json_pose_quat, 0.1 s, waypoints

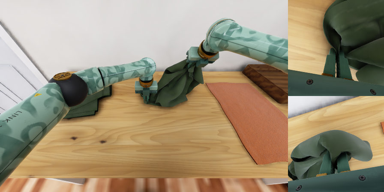R 684 -239 969, 57 0 -82, -3 -100 -3, 7. L 609 -12 795, 0 -1 -100, 1 -100 1, 5. Base. Head 0 46. Camera 209 0 1236, 70 0 -72, 0 -100 0
{"right": {"position": [0.684, -0.239, 0.969], "rotation": [0.007, -0.954, 0.019, -0.300], "gripper": 0.007}, "left": {"position": [0.609, -0.012, 0.795], "rotation": [0.006, 1.000, 0.004, 0.001], "gripper": 0.005}, "base": [0.000, 0.000, 0.000], "head": [0.001, 0.797]}

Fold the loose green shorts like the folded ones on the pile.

{"right": {"position": [0.674, -0.229, 0.929], "rotation": [0.007, -0.967, 0.019, -0.253], "gripper": 0.005}, "left": {"position": [0.609, -0.002, 0.825], "rotation": [0.001, 1.000, 0.004, 0.003], "gripper": 0.000}, "base": [0.000, -0.001, 0.000], "head": [0.001, 0.796]}
